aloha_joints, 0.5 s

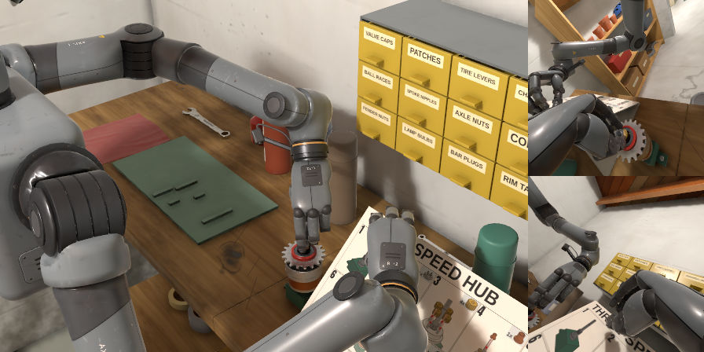R joints -11 22 41 120 109 -71 -56, 473 -359 1129, 62 55 -56, 40 39 83, 12, tips 17 32 124, 25 61 124, 6 61 124, -14 61 121. L joints 86 18 -76 82 115 -61 -54, 455 -196 1044, 2 -1 -100, 57 82 0, 4, tips 17 -35 123, 25 -65 126, 6 -47 121, -14 -42 57. Torso joints 752. Base. Camera -138 -918 1780, 48 69 -54, 80 -60 -5
[1.497, 0.321, -1.326, 1.428, 2.010, -1.065, -0.945, 0.05, 0.017, -0.035, 0.123, 0.025, -0.065, 0.126, 0.006, -0.047, 0.121, -0.014, -0.042, 0.057, -0.184, 0.384, 0.710, 2.101, 1.904, -1.239, -0.981, 0.13, 0.017, 0.032, 0.124, 0.025, 0.061, 0.124, 0.006, 0.061, 0.124, -0.014, 0.061, 0.121, 0.752, 0.000, 0.000, 0.000]

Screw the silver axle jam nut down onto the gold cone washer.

[1.477, 0.301, -1.314, 1.410, 2.010, -1.103, -0.983, 0.13, 0.017, -0.030, 0.124, 0.025, -0.069, 0.126, 0.006, -0.055, 0.123, -0.013, -0.042, 0.057, -0.187, 0.379, 0.709, 2.099, 1.906, -1.242, -0.991, 0.13, 0.017, 0.032, 0.123, 0.025, 0.061, 0.125, 0.006, 0.061, 0.125, -0.014, 0.061, 0.121, 0.756, 0.000, 0.000, 0.000]
